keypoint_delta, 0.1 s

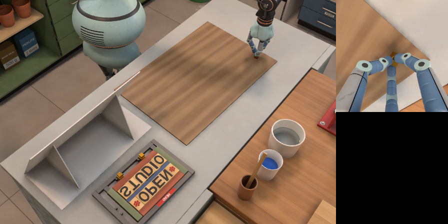R 378 1074 1163, -1 100 0, 83 0 -55, 7, tips 0 -7 146, 13 6 148, -12 6 148. Base. Camera 1116, 1 79 62, 100 -1 0

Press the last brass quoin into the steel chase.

R500500500506501496493501504t500507496i482492490m516494492 B500500500
